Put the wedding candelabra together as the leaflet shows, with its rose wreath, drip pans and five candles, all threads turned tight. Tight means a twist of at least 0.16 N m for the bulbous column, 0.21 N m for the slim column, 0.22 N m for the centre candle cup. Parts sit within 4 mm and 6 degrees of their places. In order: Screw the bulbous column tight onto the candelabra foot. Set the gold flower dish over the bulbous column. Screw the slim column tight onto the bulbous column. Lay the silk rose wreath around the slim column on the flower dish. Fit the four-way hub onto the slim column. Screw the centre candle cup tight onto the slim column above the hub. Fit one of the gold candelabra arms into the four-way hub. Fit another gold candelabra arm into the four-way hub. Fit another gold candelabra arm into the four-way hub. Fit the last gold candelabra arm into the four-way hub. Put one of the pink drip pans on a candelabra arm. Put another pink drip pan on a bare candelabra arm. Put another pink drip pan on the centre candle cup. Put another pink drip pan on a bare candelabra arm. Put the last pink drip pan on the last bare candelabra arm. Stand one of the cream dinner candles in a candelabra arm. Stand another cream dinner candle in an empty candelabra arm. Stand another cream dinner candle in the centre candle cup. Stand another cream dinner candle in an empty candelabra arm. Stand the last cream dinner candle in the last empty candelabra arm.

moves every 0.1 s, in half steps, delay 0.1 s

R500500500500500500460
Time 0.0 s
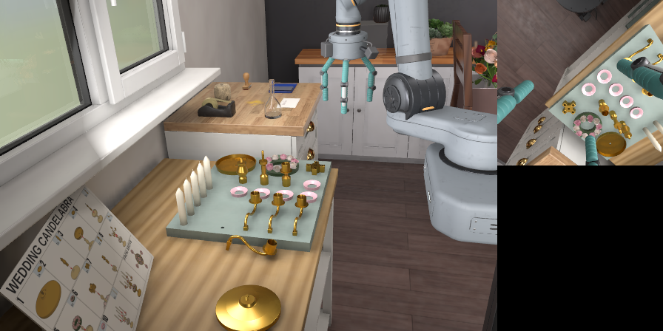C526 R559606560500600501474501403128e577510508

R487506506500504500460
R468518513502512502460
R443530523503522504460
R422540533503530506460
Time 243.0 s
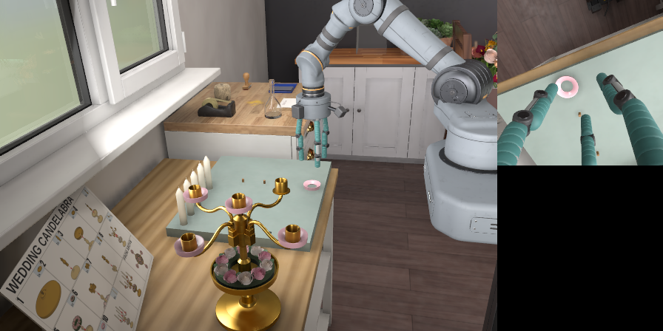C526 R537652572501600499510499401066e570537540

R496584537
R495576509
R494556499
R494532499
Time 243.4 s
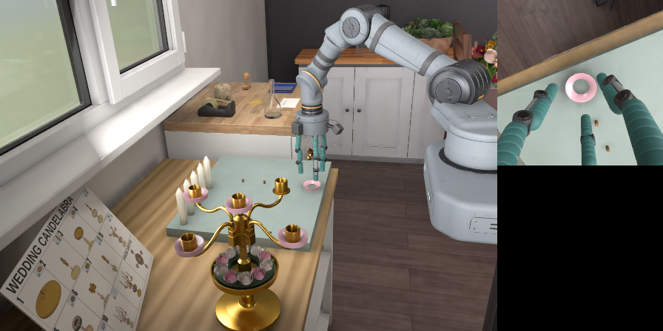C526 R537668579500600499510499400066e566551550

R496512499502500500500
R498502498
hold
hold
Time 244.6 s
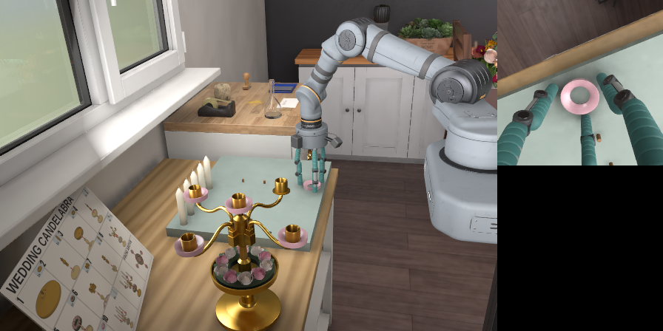C526 R537677579500600500510500400066e563559551

R500500500500500500479
hold
hold
hold
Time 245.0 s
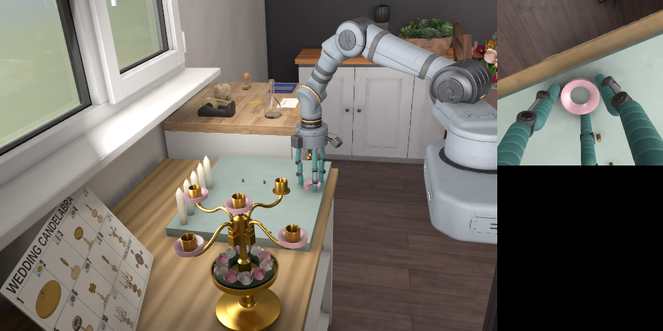C526 R537677579500600500510500400057e563559551

hold
hold
R498496500
R498476500
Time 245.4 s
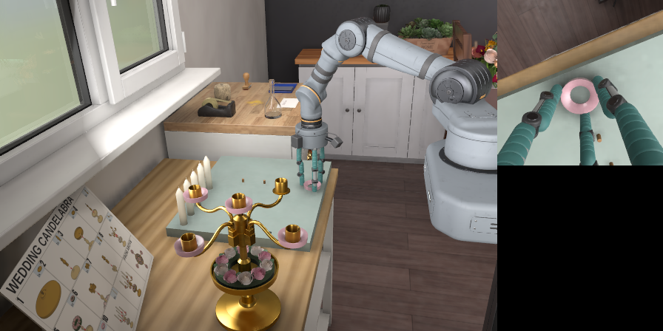C526 R537677579500600500510500400053e563559551

R499452494500500500504
R492436465
R483432432
R475434409
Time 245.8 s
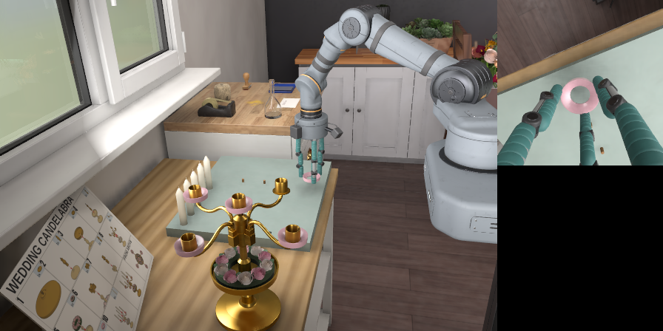C526 R535666574499600500510501400052e565551548

R472436399498500500500
R474438399
R474440399e502452433
R474440397496500499500
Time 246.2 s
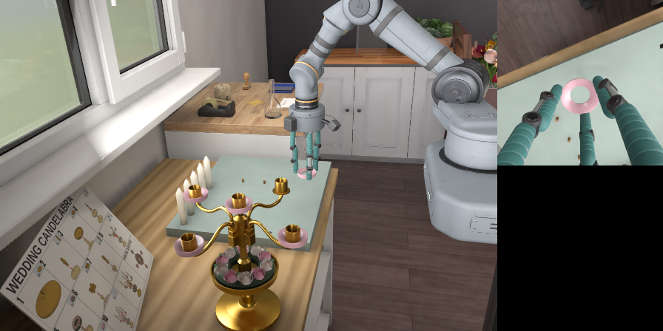C526 R529652553499600501510501400052e564536533

R474438397
R472438397
R472438397
R472438397
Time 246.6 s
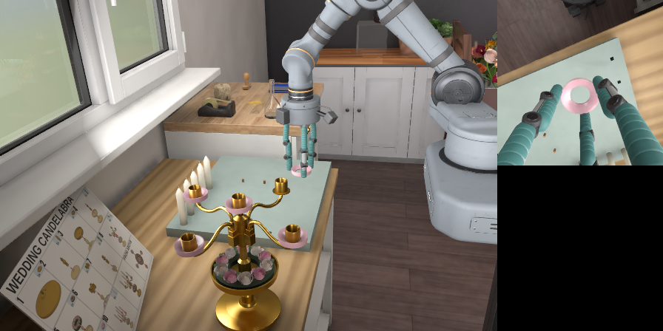C526 R523638530498600500510500400052e565526518

R472438397
R472440399498500500500
R472440397
R472438397
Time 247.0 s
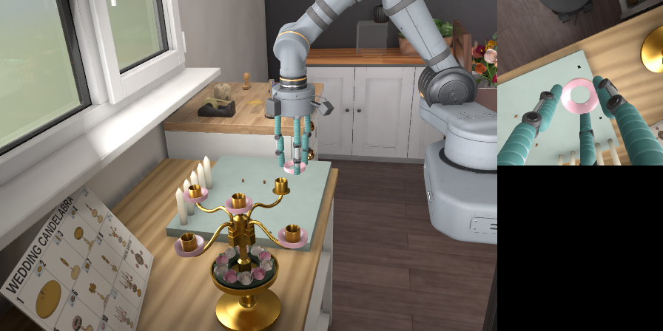C526 R517625508498600499509499400052e567519506

R472438399498500500500
R472440399
R473444403
R477466419498500500500
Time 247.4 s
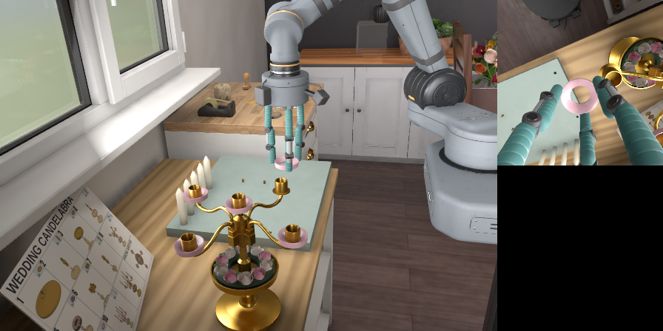C526 R511611486498600499509499400052e567515496

R482494440e480510477
R491516469e486512488
R497526492498500500500e491510497
R500520502
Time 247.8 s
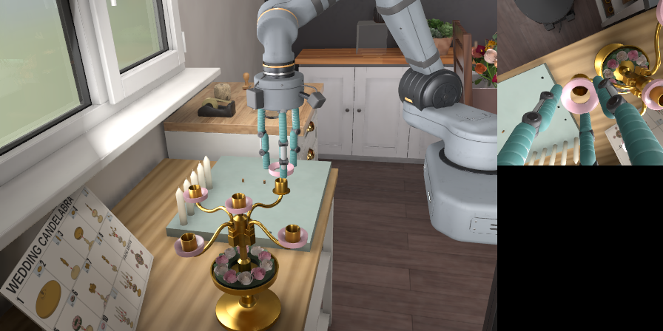C526 R508611475498600498509498400052e563516491

R500508502
hold
hold
R500502500
R498506500
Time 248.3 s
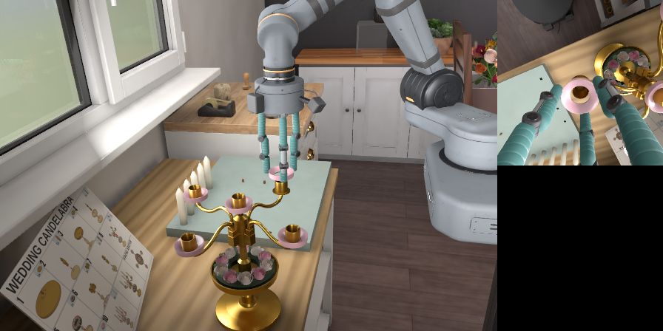C526 R508612475498600497509498400052e562517491

R498510500
R500512500498500502500
R500510500
R500510500
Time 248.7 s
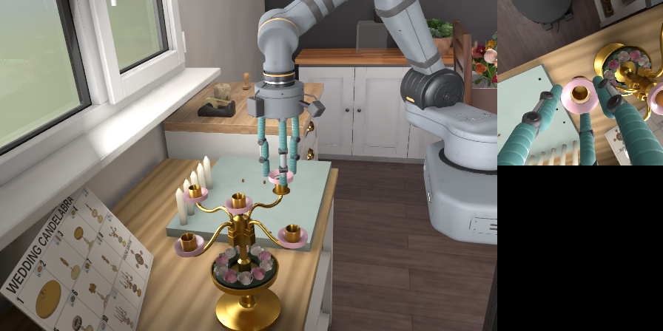C526 R508615475497600497509497400052e562517491

R500510498
R500510498
R500510500
R500510500
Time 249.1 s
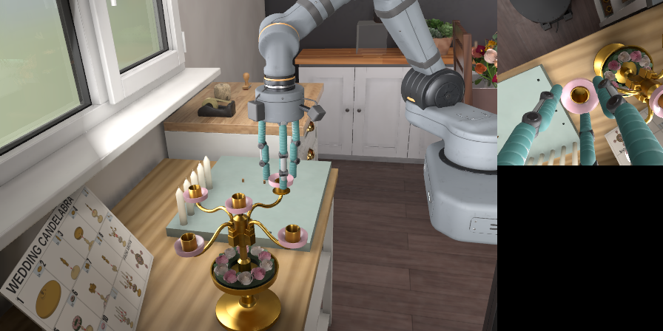C526 R508617475497600497509497400052e561518491

R500510500
R500510500
R500510500
R500510500
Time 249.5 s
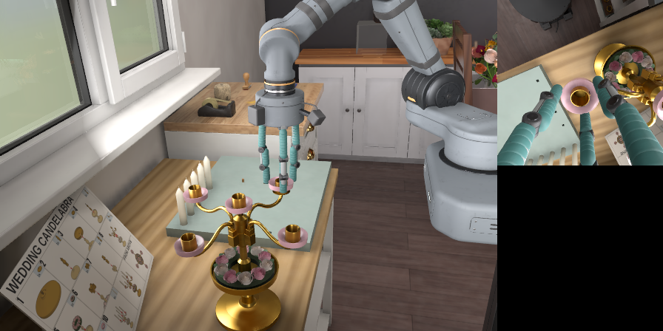C526 R508619475497600497509497400052e561518491

R500510500
R500512500
R500508500
hold
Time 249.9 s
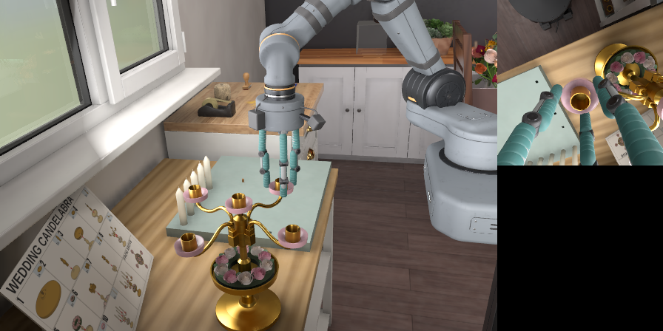C526 R508622475497600497509497400052e560519490

hold
R500500500502500500513
hold
R500500500500500500500
hold
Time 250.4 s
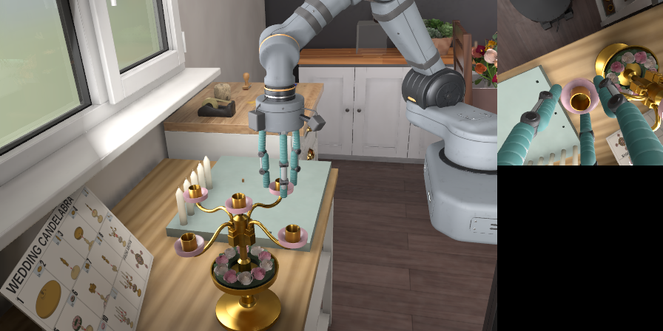C526 R508622475497600498509498400058e559519490

hold
hold
R500488500
R500468500
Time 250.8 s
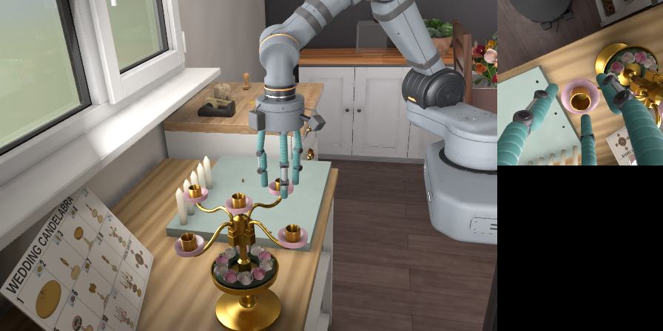C526 R508622475497600497509498400066e560519490

R487460510500502502500
R468470525500506502500
R444494545499510504500
R425522562499516506500
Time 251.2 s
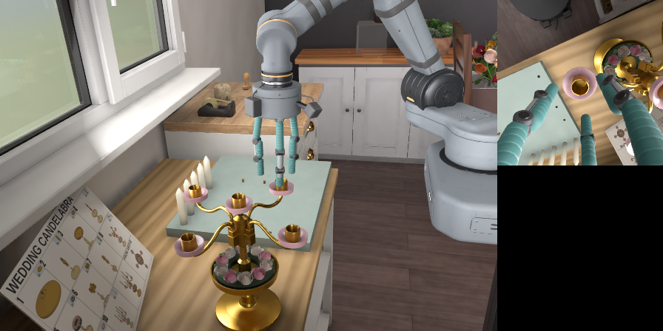C526 R505614478495600497507498400066e560518492

R414540572497518509500
R413544575498518511500
R413542575500516510500
R413542575500518510500
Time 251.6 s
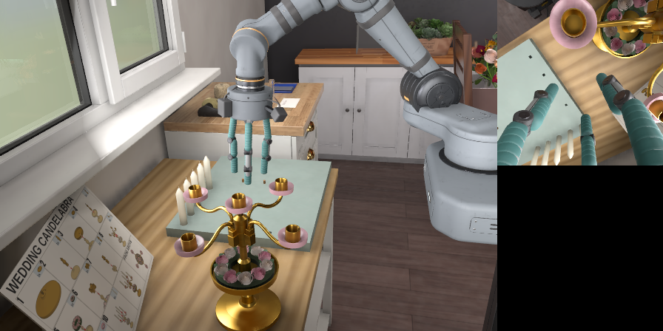C526 R487621493491599496495496400066e548525497

R411544575498518512500
R411544575498518512500e447564539
R411542575498518512500
R411542575498516512500
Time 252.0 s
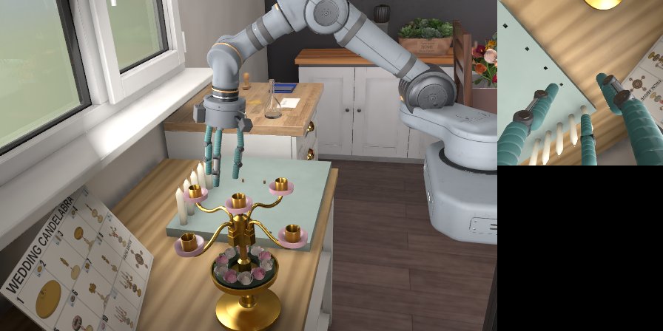C526 R468631509484599496482493402066e535537505

R410542573498516511500
R409544575496518511500
R420546567498516512500
R435552553500512510500
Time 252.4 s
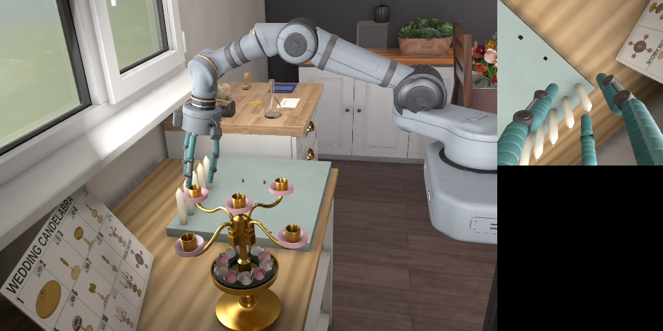C526 R449640525478597495470489405066e521554513

R456548531499508508500
R480544513
R493530505
hold
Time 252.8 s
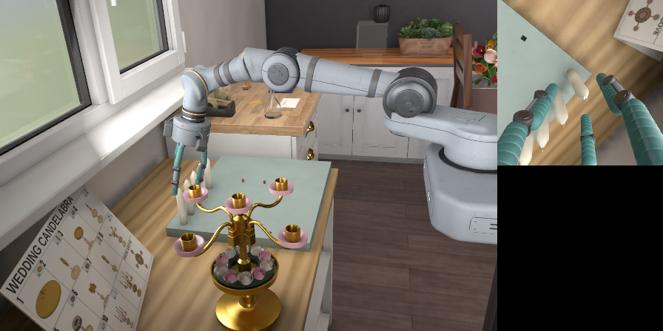C526 R440650533474596495465486407066e514569515

R498502500
hold
hold
R500516500500500500474
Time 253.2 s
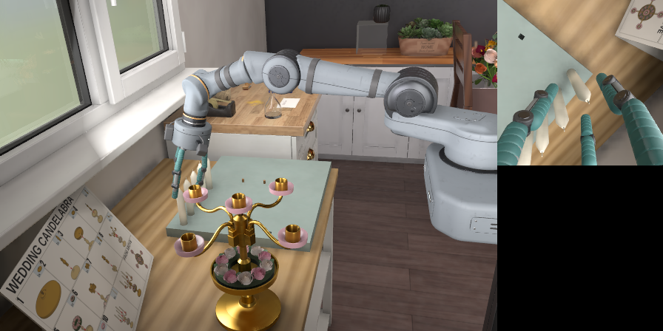C526 R440652533473596496465486407066e514569516

R502530500
R500534498
R500526500
R500514500
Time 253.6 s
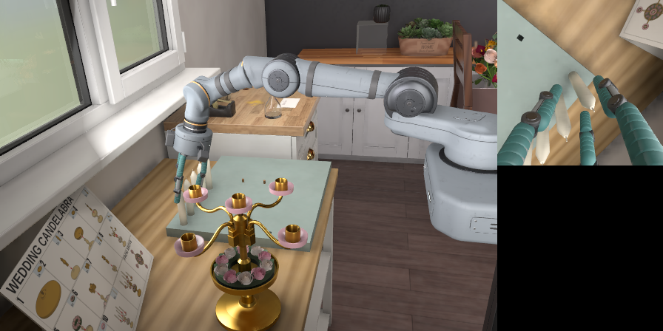C526 R440657533473596496465486407050e514572516

R500504500
hold
hold
R500500500500500500477
hold
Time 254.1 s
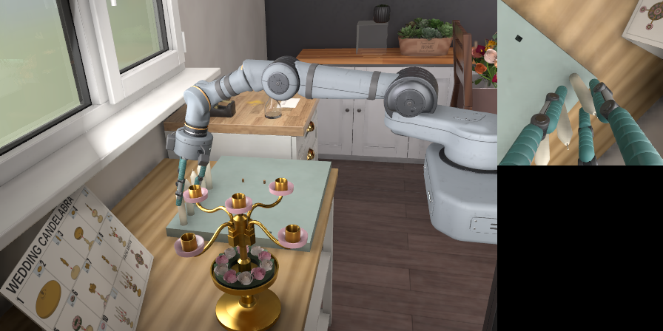C526 R440659533473596496465486407040e514573516

hold
hold
hold
hold
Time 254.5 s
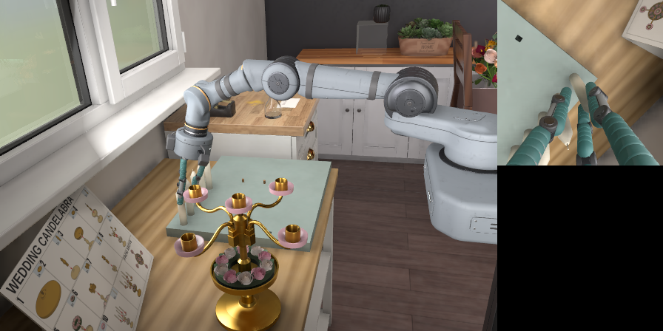C526 R440659533473596496465486407026e514573516

R500496500
R500476500
R499456496
R499446482
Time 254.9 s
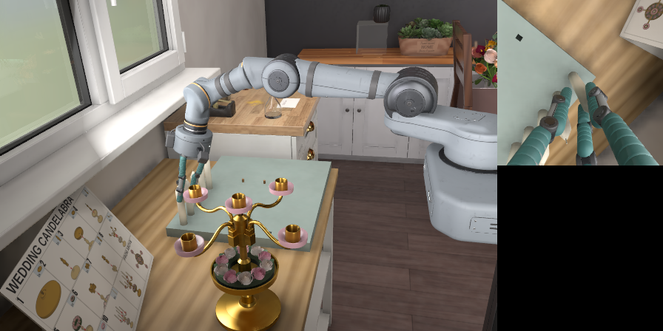C526 R440656533473596496465486407025e514572516

R498444460
R499442431502500498500e506450463
R499440407
R498438395
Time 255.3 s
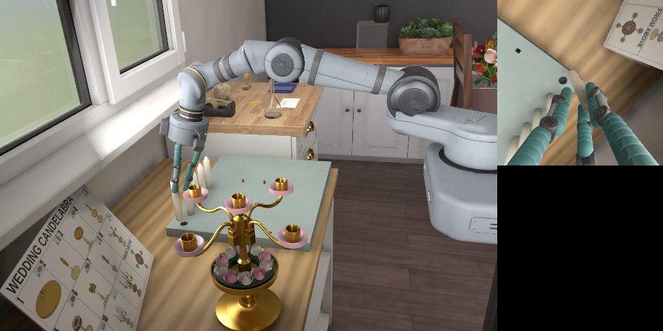C526 R440643522473596497465487407025e515562511

R497438393500500498500
R497440393
R499438393502500498500
R506436394
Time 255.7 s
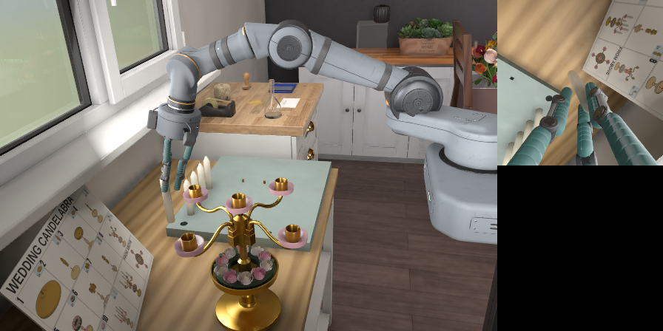C526 R439630499473596497465487407025e517550498

R510438395
R516438396
R522436397500500498500e516472445
R527436401e516470445
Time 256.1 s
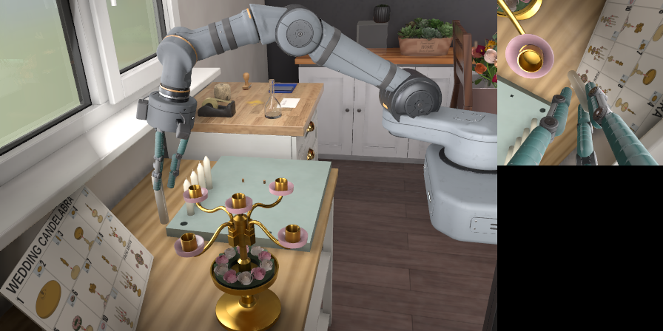C526 R441616476473596498465488407025e519541484

R531438402502500498500e522468444
R537438403
R543438402
R548438405
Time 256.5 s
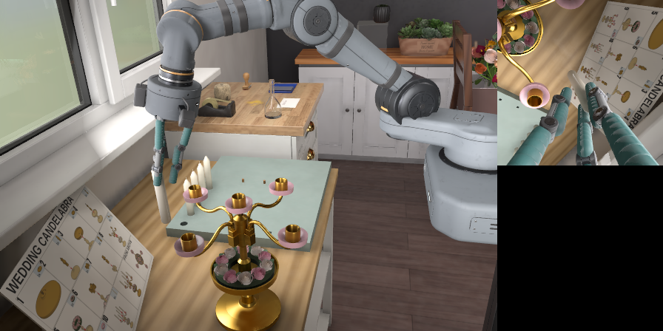C526 R449602454474596498464489407025e524534472

R548440407
R548440407502500498500
R546444410
R539466425
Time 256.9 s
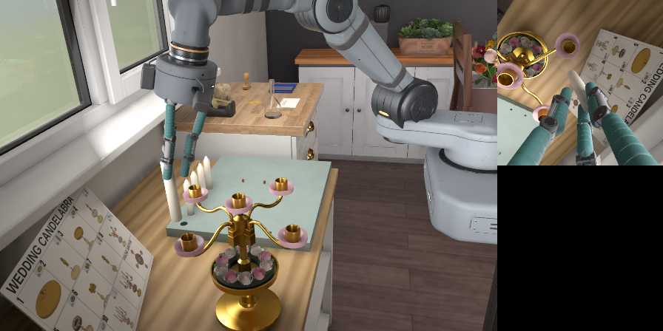C526 R459588433474597499464489407025e530527461

R528492447
R514516473500498498500
R503528491
R500522500
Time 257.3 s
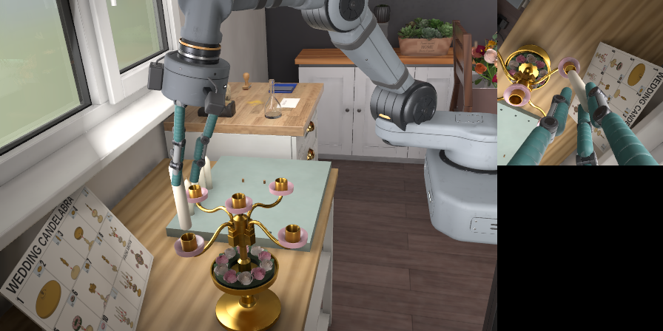C526 R464588423475597499465490407025e533526454

hold
hold
hold
hold
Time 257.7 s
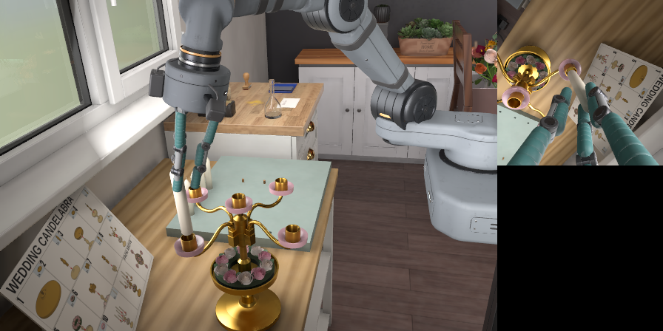C526 R464589424475597499465490407025e533526454

R500504500
R500508500498500500500
R500510500
R500510500
R502512500
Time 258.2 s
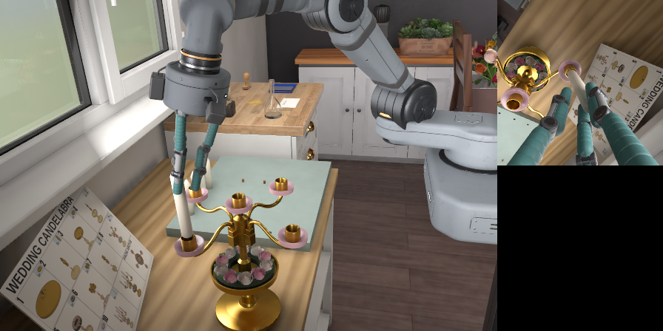C526 R464591424475597498465489407025e533526455

R502512500
R500510500
R500510500
R500512500
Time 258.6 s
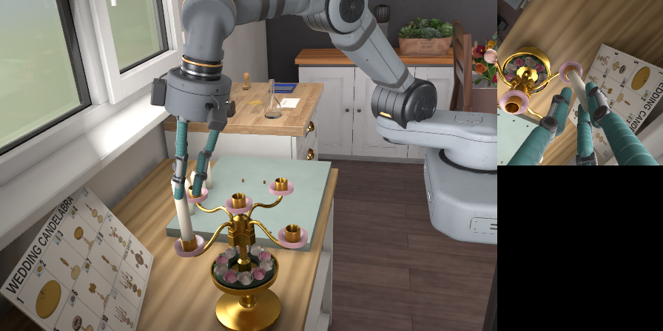C526 R465593424475597498465489407025e533527455

R500512502
R500510502
R500510500
R500510500
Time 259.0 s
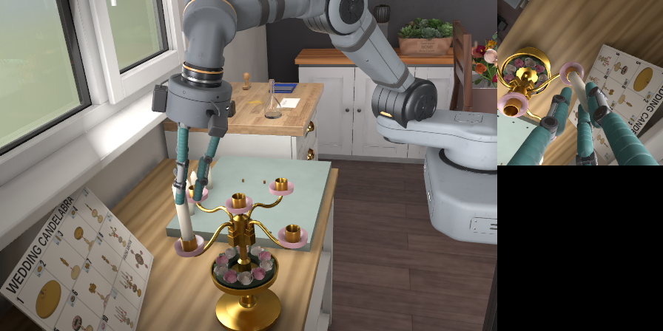C526 R465596424475597498465489407025e533527456

R502510500
hold
hold
hold
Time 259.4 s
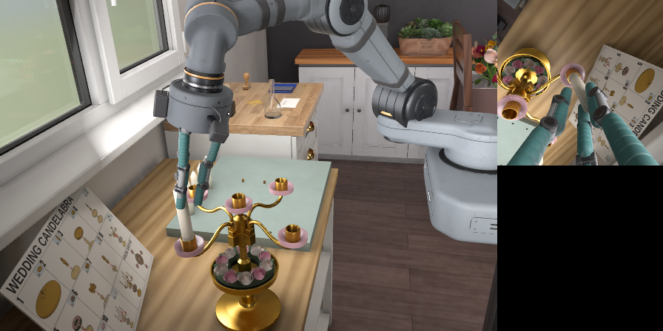C526 R465598424475597498465489407025e533528456

R498500500500502500515
hold
R500500500500500500500
hold
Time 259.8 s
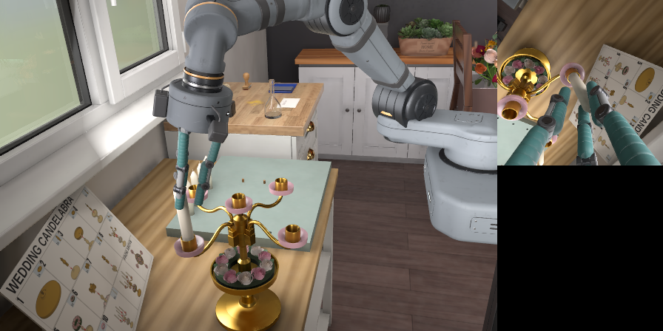C526 R464598424475597498464489407033e533528456

R500496500
R500478500
R500454500
R500428500
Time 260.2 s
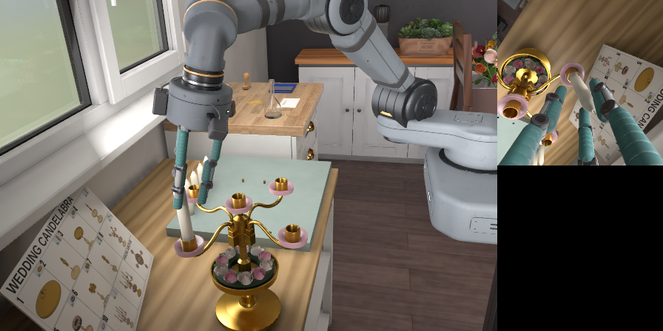C526 R464596424475597498464489407040e533527456

R497418509
R491446546
R485490587500502500500e500498553
R481528610
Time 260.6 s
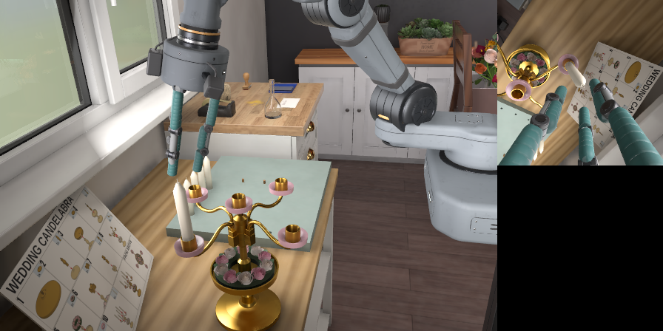C526 R464581427475597498464489407040e533524456

R481550612500502500500
R482560604500502500500
R482560602
R482558606498502502500
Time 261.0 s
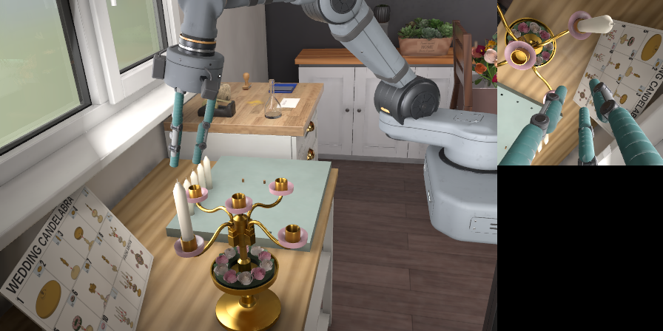C526 R460591451475597498463489408040e534525471

R483558608
R482558606
R482560604500502500500
R480558604
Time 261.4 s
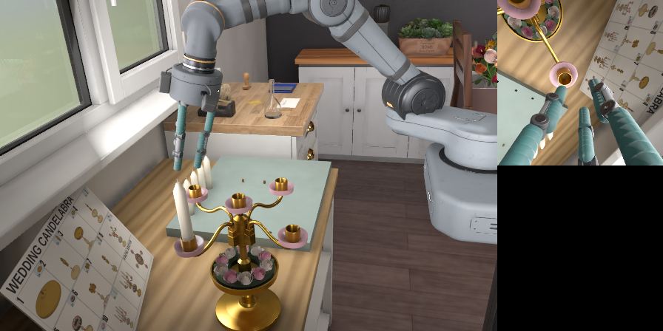C526 R456604475474597498462488408040e533528484

R480558606498504502500
R482558606
R482558606e481546560
R480558604500502502500
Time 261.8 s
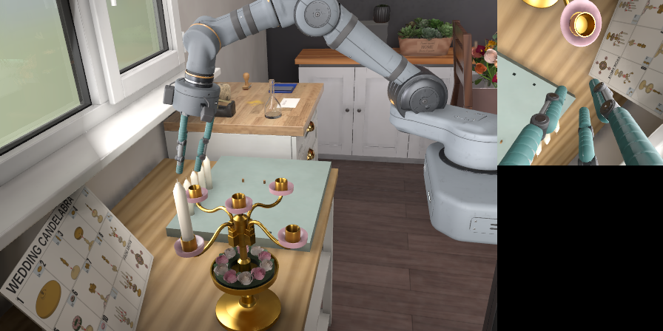C526 R452617498474597498461487409040e529535496

R480560604
R480560604500502502500
R480558604500502502500
R480558604
